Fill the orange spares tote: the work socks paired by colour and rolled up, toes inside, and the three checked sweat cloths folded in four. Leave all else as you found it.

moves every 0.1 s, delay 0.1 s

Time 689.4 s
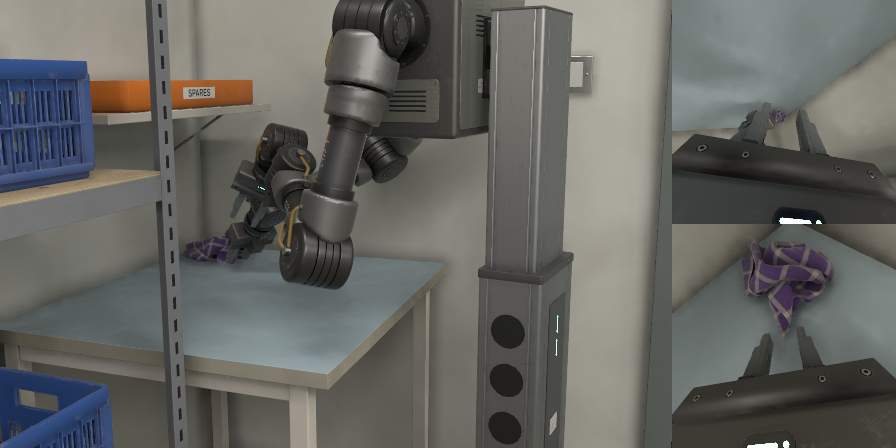C510 R433604725457568560581500558034e524541721 L447566651456575549411456488036e487565559

R495507507
R495507507
R496505505
R497503503
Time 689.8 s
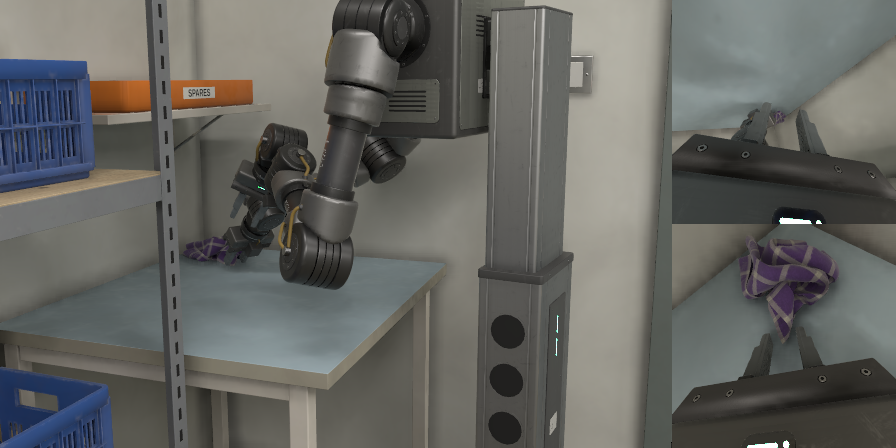C510 R431606728457568560581500558034e523541720 L447566651456575549411456488036e487565559

R499502502
hold
R500500501
hold
hold
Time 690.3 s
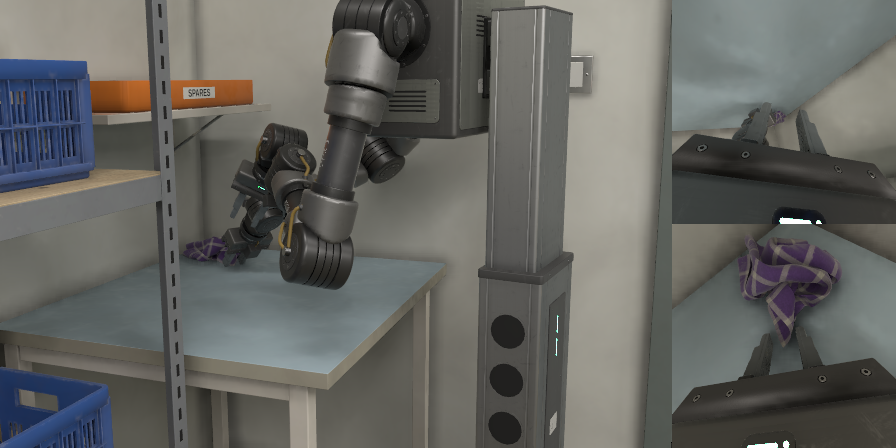C510 R431607728457568559581500558034e522541720 L447566651456575549411456488036e488565559

R499500501
R499500503
R498500504
R498500504
hold
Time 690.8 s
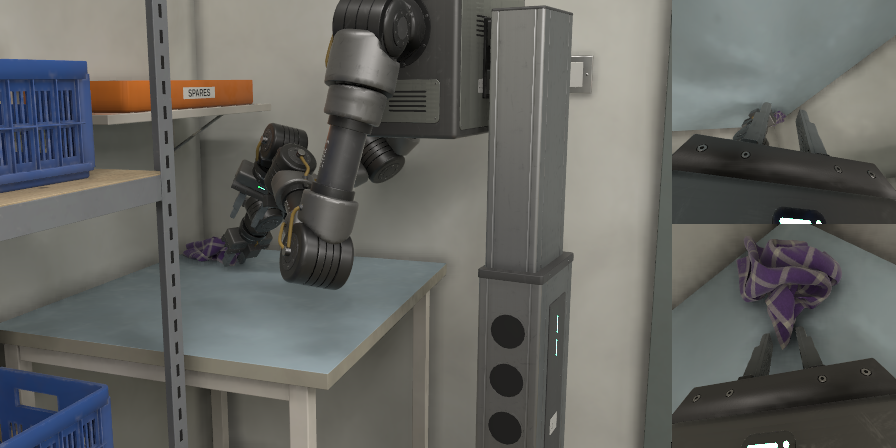C510 R430607729457568560581500558034e522541720 L447566651456575549411456488036e488565559

hold
hold
R500500500500500500497
hold
hold
